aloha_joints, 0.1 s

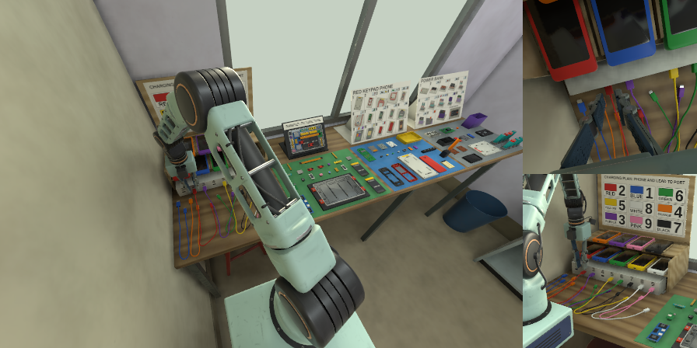R joints -17 48 10 85 -13 44 33, 574 229 72, 8 0 -100, 0 -100 0, 22. Torso joints 373. Base. Camera -5 109 708, 64 -22 -74, -32 -95 0
[-0.300, 0.842, 0.171, 1.483, -0.234, 0.763, 0.570, 0.16, 0.373, 0.000, 0.000, 0.000]

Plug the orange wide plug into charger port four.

[-0.305, 0.816, 0.175, 1.487, -0.229, 0.788, 0.574, 0.16, 0.372, 0.000, 0.000, 0.000]
